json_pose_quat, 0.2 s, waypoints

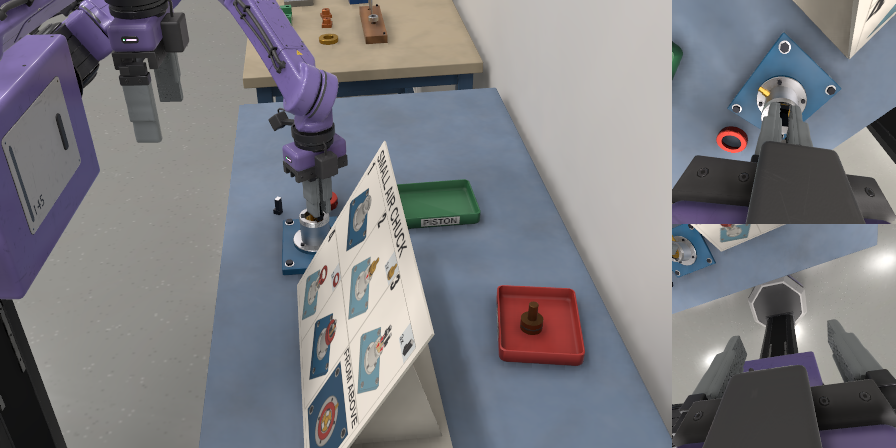R 343 -107 422, 0 0 -100, 0 -100 0, 94. L 486 175 99, 0 0 -100, -80 -60 0, 11. Base. Camera 632 -935 835, -9 82 -57, 100 7 -5
{"right": {"position": [0.343, -0.107, 0.422], "rotation": [0.000, 1.000, 0.000, 0.000], "gripper": 0.094}, "left": {"position": [0.486, 0.175, 0.099], "rotation": [0.002, 0.893, -0.450, 0.000], "gripper": 0.011}, "base": [0.000, 0.000, 0.000]}

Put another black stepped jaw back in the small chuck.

{"left": {"position": [0.487, 0.175, 0.090], "gripper": 0.000}}
